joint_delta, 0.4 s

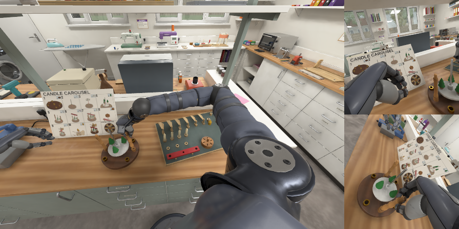R joints 76 50 -84 117 53 -61 48, 523 -127 172, 1 3 -100, 90 43 2, 10, tips 15 36 124, 24 63 125, 6 59 125, -10 43 56, -22 42 51. L joints 64 32 -53 52 122 -61 -42, 685 152 212, -9 -62 -78, -69 60 -40, 5, tips 15 -37 125, 21 -57 126, 4 -57 126, -12 -57 122, -28 -60 109. Torso joints 781. Base. Head -41 43. Camera 112 -55 638, 55 -48 -68, -66 -75 0

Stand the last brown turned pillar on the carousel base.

R494495497498484501504490t502516495i499490497m500494497r500500500l500500500 L500500500500500500500501t500501501i500500500m500500500r500500500l500501500 B500500500 E500500
